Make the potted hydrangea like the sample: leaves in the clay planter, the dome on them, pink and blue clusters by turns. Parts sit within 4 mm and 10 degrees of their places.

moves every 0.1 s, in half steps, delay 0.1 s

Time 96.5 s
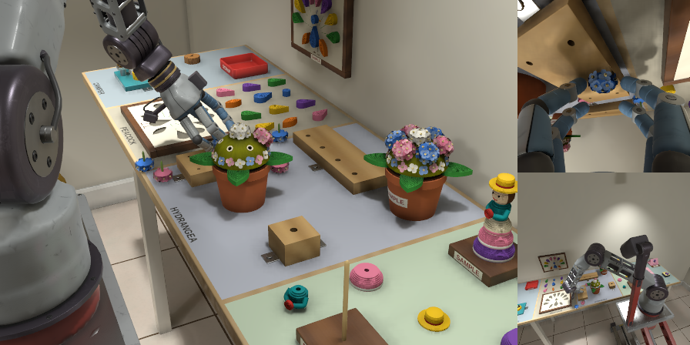C528 R473629533561579498503500600041t518472646i518529646m482528647r482472647e432504477

Ri500495500m500495500r500505500
Rt500505500i500494500m500495500r500505500
R502504501t500503499i500496499m500497499r500503499
Rt500506498i500494498m500494498r500505498
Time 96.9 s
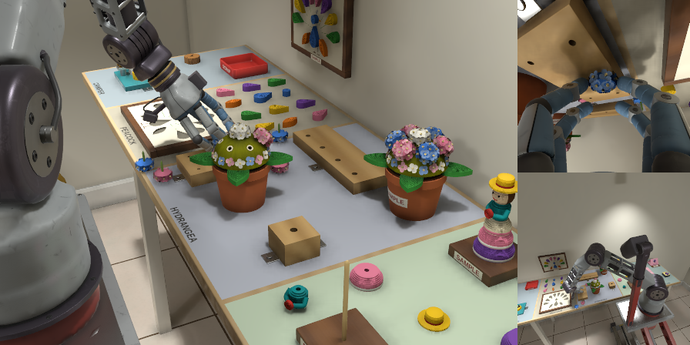C528 R473629532561579498503500600033t518474647i518523647m482523647r482477647e432504477

Ri500495499r500505499
Ri500495499
R500500500i500496499m500498500
R500494500
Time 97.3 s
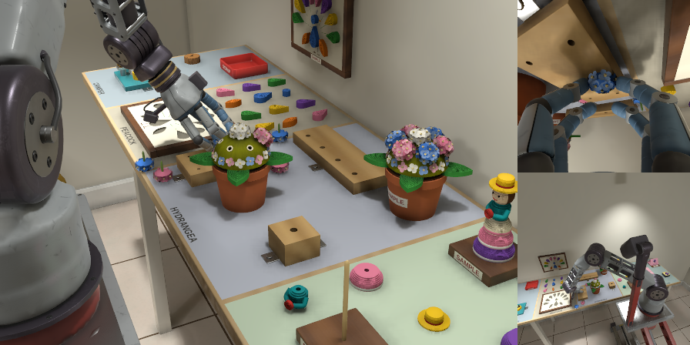C528 R474629533561579498503500600030t518476646i518521646m482518645r482482645e432504477

R500478500502500501500
R500456500
R504432490506508506500
R511408474512520514500
